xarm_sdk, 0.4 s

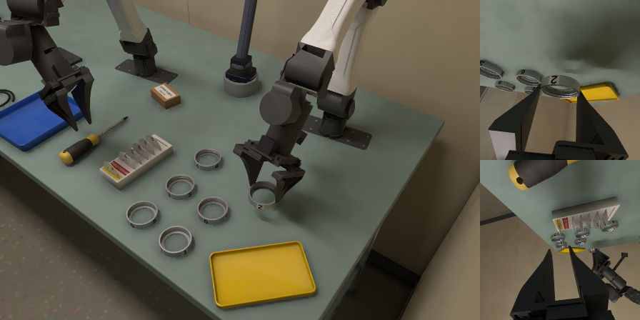R 453 -149 128, 14 64 -76, -97 22 0, 30. L 382 258 61, 56 -14 -82, 23 97 -2, 63. Camera 899 461 667, -65 -33 -69, -47 88 1
right.set_servo_cartesian([453.2, -149.4, 127.6, 179.8, 40.6, -103.0])
right.set_gripper_position(340)
left.set_servo_cartesian([381.8, 257.8, 60.7, -178.7, 35.2, 167.7])
left.set_gripper_position(710)

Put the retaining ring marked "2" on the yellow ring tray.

right.set_servo_cartesian([453.2, -149.4, 127.5, 179.7, 40.6, -103.0])
left.set_servo_cartesian([460.3, 288.2, 64.6, -178.7, 35.6, 175.0])
left.set_gripper_position(655)
